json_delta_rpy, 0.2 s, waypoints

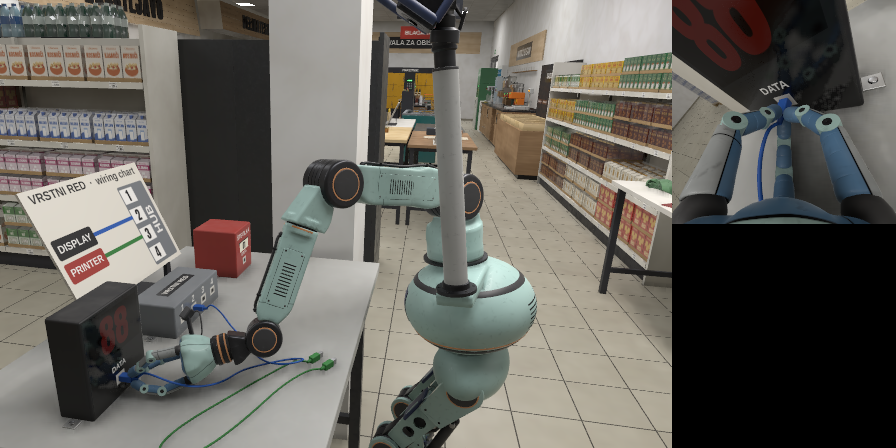R 406 660 43, 74 63 -22, 12 -45 -88, 5, tips 0 -11 147, 6 5 146, -11 7 147. Base. Camera -286 1218 599, 42 -86 -29, -90 -44 2

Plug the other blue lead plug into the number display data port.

{"arm": {"position": {"x": -1.4, "y": -3.0, "z": 1.2}, "rotation": {"roll": -1.8, "pitch": 3.6, "yaw": 0.4}, "grip": 0.01, "thumb": {"thumb_x": 0.0, "thumb_y": -3.0, "thumb_z": -2.0}, "index": {"index_x": 5.0, "index_y": 1.0, "index_z": -1.0}, "middle": {"middle_x": 1.0, "middle_y": -1.0, "middle_z": -3.0}}, "base": {"forward": 0.1, "left": 0.1, "turn_left": 0.0}}
